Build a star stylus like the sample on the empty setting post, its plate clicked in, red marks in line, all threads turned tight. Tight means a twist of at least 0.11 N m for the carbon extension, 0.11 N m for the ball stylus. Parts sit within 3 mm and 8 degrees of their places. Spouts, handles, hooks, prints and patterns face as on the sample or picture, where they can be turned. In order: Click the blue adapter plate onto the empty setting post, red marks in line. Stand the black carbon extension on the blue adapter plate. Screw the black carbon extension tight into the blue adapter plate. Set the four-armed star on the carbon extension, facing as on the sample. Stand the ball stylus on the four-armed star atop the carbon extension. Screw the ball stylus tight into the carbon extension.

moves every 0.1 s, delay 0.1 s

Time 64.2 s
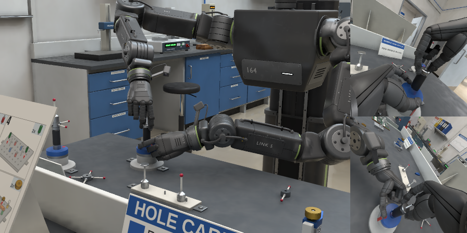C514 R480581534500600500512500401000t502531605i523547605m506538560r492534554l482534548e461512626 L482595534435541564571502570023t518484605i517436605m505462553r492464548l482465543e601590524

Rt511506499i495491496
Rt511507498
Rt511508497i495490495
Ri495489495
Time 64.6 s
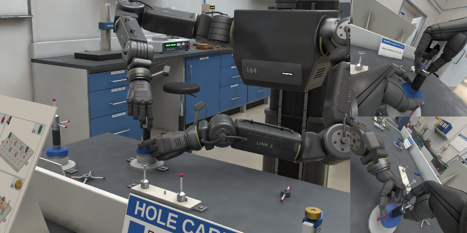C514 R480581534500600500512500401002t505528605i521549605m506538560r492534554l482534548e461512626 L482595534435541564571502570023t518484605i517436605m505462553r492464548l482465543e601590524

Rt511511496i495489495
Rt511512496
Ri499488496
Rt505499500i498501500
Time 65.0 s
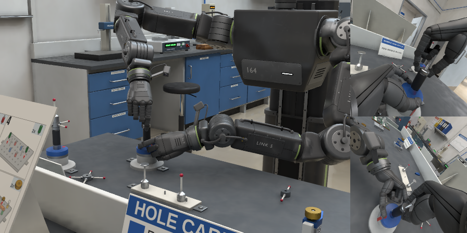C514 R480581534500600500512500401006t509525605i514550605m506538560r492534554l482534548e461512626 L482595534435541564571502570023t518484605i517436605m505462553r492464548l482465543e601590524

Rt504497500i499504500
Rt503495500i499505500
Rt501497500i501504500
Rt494499500i506502500
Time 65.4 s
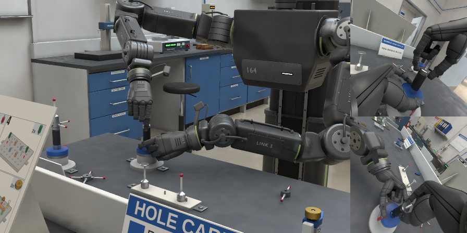C514 R480581534500600500512500401012t513521605i513554605m506538560r492534554l482534548e461512626 L482595534435541564571502570023t518484605i517436605m505462553r492464548l482465543e601590524

Rt488503500i510498500
Rt487506500i512494500
Rt492508500i507493500
Rt501510500i500491499
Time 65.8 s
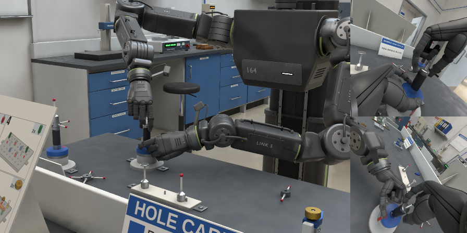C514 R480581534500600500512500401009t501523605i524552606m506538560r492534554l482534548e461512626 L482595534435541564571502570023t518484605i517436605m505462553r492464548l482465543e601590524

Rt508513499i494488497
Rt511513498i493487495
Rt511507499i495490496
Rt511507499
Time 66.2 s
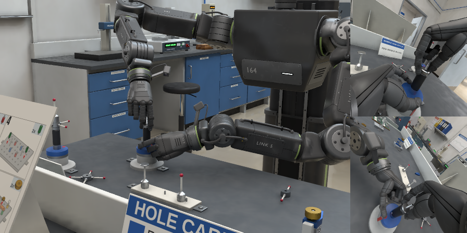C514 R480581534500600500512500401000t502530605i522548606m506538560r492534554l482534548e461512626 L482595534435541564571502570023t518484605i517436605m505462553r492464548l482465543e601590524

Rt511507498i495490496
Rt511509497i495490495
Rt512510497i495490495
Rt511511496i496489495
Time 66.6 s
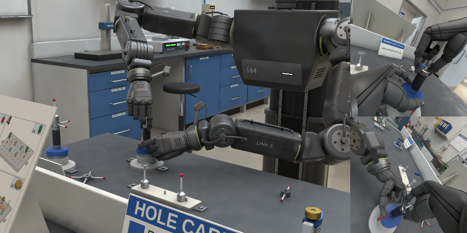C514 R480581534500600500512500401004t505527605i519549606m506538560r492534554l482534548e461512626 L482595534435541564571502570023t518484605i517436605m505462553r492464548l482465543e601590524

Ri496489495
Rt510513496
Ri500488496
Rt504498500i500503500
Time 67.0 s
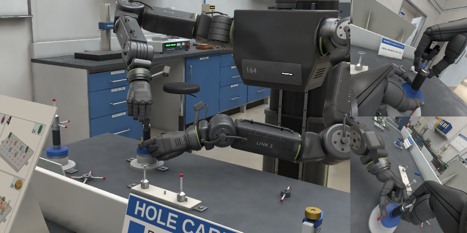C514 R480581534500600500512500401007t511525605i513550605m506538560r492534554l482534548e460513626 L482595534435541564571502570023t518484605i517436605m505462553r492464548l482465543e601590524

Rt502496500i499505501
Rt502495500i499505500
Rt497498500i503503500
Rt491501500i509499500
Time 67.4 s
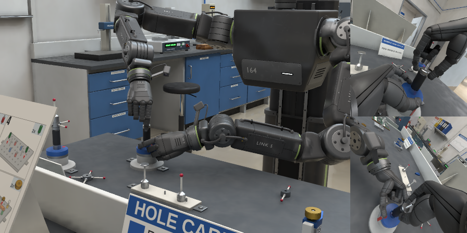C514 R480581534500600500512500401013t513521605i513555606m506538560r492534554l482534548e460512626 L482595534435541564571502570023t518484605i517436605m505462553r492464548l482465543e601590524

Rt487505500i512496500
Rt490507500i510493500
Rt497509500i503492499
Rt505512499i496489497
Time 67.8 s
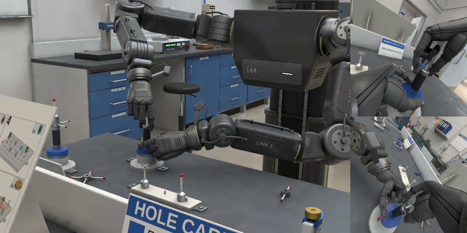C514 R480581534500600500512500401007t500525605i525551606m506538560r492534554l482534548e461512626 L482595534435541564571502570023t518484605i517436605m505462553r492464548l482465543e601590524

Rt510513498i493487496
Rt511508499i494490497
Rt511507499
Ri495491496
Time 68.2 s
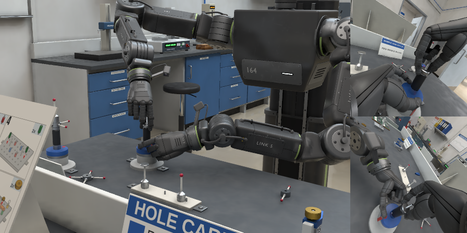C514 R480581534500600500512500401001t503529605i522548606m506538560r492534554l482534548e461512626 L482595534435541564571502570023t518484605i517436605m505462553r492464548l482465543e601590524

Rt511509497i495490495
Rt511510497
Rt511511496i496489495
Rt510513496i496489495
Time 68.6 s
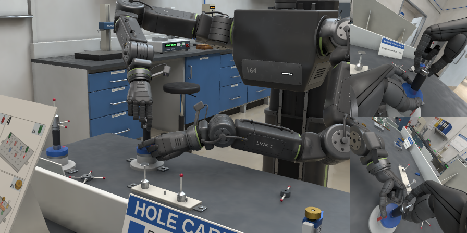C514 R480581534500600500512500401005t506526605i519550606m506538560r492534554l482534548e461512626 L482595534435541564571502570023t518484605i517436605m505462553r492464548l482465543e601590524

hold
Rt508514496
Rt503500499i499501500
Rt503497499i500504500
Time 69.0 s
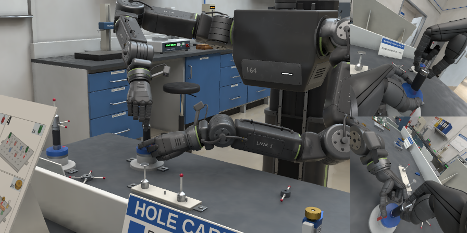C514 R480581534500600500512500401007t511525605i513551605m506538560r492534554l482534548e461513626 L482595534435541564571502570023t518484605i517436605m505462553r492464548l482465543e601590524

Rt502496499i499505500
Rt499497500i502504500
Rt493500500i507501500
Rt488503500i511497500
